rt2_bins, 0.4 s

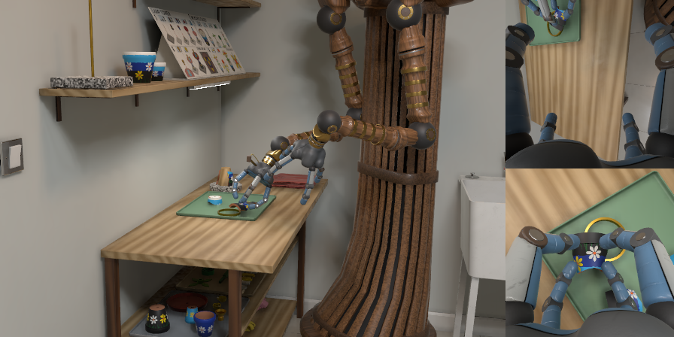R 530 -169 862, 64 9 -76, -31 -88 -36, 54, tips 0 -34 177, 34 0 176, 4 39 179, -39 -4 178. L 476 146 1012, 14 -60 -79, -99 -5 -13, 195, tips 0 110 179, 110 0 179, 0 -110 179, -110 0 179. Base. Camera 1568 2061 1459, -43 -88 -18, -90 43 1

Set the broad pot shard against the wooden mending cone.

0 128 128 151 128 128 128 204 128 128 128 128 128 128 128 128 128 128 128 128 128 128 128 128 128 128 0 128 128 128 128 128 128 128 128 128 128 128 128 128 128 128
